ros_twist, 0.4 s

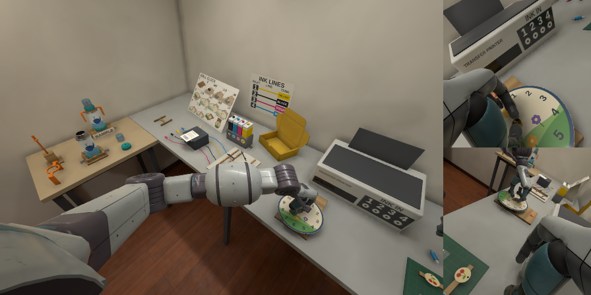R 654 -557 137, -11 4 -99, 18 98 1, 27, tips 22 25 153, 22 90 155, 9 54 93. L 629 -117 39, -8 -8 -99, -80 60 1, 2, tips 24 -41 133, 28 -72 136, 9 -54 83. Base. Camera 150 34 718, 69 29 -66, 39 -92 0

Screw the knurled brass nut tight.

right_twist: {linear: {x: 0.000, y: 0.000, z: 0.000}, angular: {x: 0.00, y: 0.00, z: 0.00}}
right_gripper: {position: 0.027}
right_thumb: {thumb_x: 0.000, thumb_y: 0.000, thumb_z: 0.000}
right_index: {index_x: 0.000, index_y: 0.000, index_z: 0.000}
right_middle: {middle_x: 0.000, middle_y: 0.000, middle_z: 0.000}
left_twist: {linear: {x: 0.001, y: -0.007, z: 0.001}, angular: {x: -0.02, y: 0.01, z: -1.44}}
left_gripper: {position: 0.000}
left_thumb: {thumb_x: 0.000, thumb_y: 0.000, thumb_z: 0.000}
left_index: {index_x: 0.000, index_y: 0.000, index_z: 0.000}
left_middle: {middle_x: 0.000, middle_y: -0.003, middle_z: -0.007}
cmd_vel: {linear: {x: 0.000, y: 0.000}, angular: {z: 0.000}}
